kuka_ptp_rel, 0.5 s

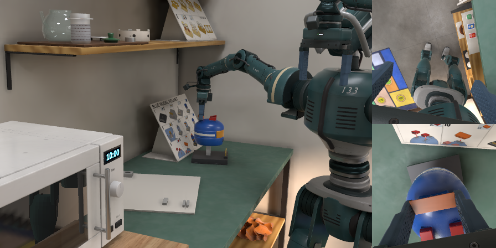R joints 37 114 -110 39 -17 71 -51, -35 -813 213, 3 -2 -100, -68 -73 -1, 55. L joints 153 30 -111 97 -36 99 -119, 333 119 507, 0 0 -100, 0 -100 0, 110. Torso joints 493. Base. Camera 1262 797 619, -59 -78 -21, -80 60 2

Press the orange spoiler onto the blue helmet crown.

R: PTP_REL {A1 -1.65, A2 1.31, A3 2.08, A4 0.50, A5 -0.41, A6 0.99, A7 0.23}
R: GRIP(45.1)
L: PTP_REL {A1 -0.03, A2 0.32, A3 -0.09, A4 0.23, A5 -0.11, A6 -0.07, A7 -0.10}
